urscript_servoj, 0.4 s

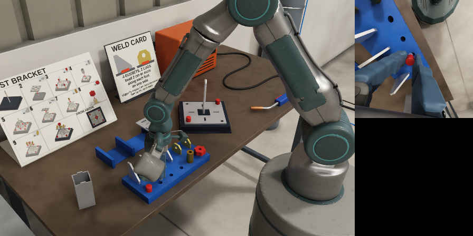R joints -49 29 122 0 29 -11, 323 344 889, 0 0 -100, -87 49 0, 18. Torso joints 187. Base. Camera -409 707 1640, 72 -42 -55, -49 -87 1
servoj([-0.8616, 0.5129, 2.1250, 0.0072, 0.5009, -0.1999])
rq_move(204)
set_torso([0.187])
set_base([0.000, 0.000, 0.0000])

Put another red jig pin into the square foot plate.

servoj([-0.6922, 0.4328, 2.0893, -0.0042, 0.6186, -0.3589])
rq_move(255)
